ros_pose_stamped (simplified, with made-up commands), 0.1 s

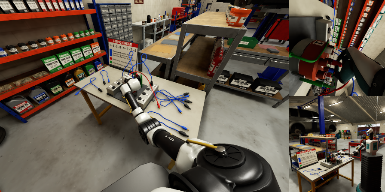R 752 -299 160, 63 -63 -46, 73 68 7, 3, tips 16 34 106, 18 59 108, 6 46 62, -10 43 56, -22 42 51. Base. Head -30 42. Camera 75 -44 652, 63 -37 -69, -50 -87 1
pose: {position: {x: 0.7515, y: -0.2993, z: 0.1598}, orientation: {x: 0.358, y: 0.775, z: -0.182, w: 0.488}}
gripper: {position: 0.0027}
thumb: {thumb_x: 0.0157, thumb_y: 0.0344, thumb_z: 0.1055}
index: {index_x: 0.0183, index_y: 0.0586, index_z: 0.1082}
middle: {middle_x: 0.0063, middle_y: 0.0456, middle_z: 0.0623}
ring: {ring_x: -0.0098, ring_y: 0.0430, ring_z: 0.0557}
little: {little_x: -0.0224, little_y: 0.0416, little_z: 0.0508}
base: {forward: 0.0000, left: 0.0000, turn_left: 0.000}
head: {pan: -0.523, tilt: 0.735}

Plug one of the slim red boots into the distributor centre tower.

pose: {position: {x: 0.7518, y: -0.2985, z: 0.1580}, orientation: {x: 0.345, y: 0.783, z: -0.198, w: 0.478}}
gripper: {position: 0.0000}
thumb: {thumb_x: 0.0202, thumb_y: 0.0549, thumb_z: 0.0918}
index: {index_x: 0.0234, index_y: 0.0346, index_z: 0.0907}
ring: {ring_x: -0.0101, ring_y: 0.0434, ring_z: 0.0550}
little: {little_x: -0.0221, little_y: 0.0416, little_z: 0.0508}
base: {forward: 0.0001, left: 0.0000, turn_left: 0.000}
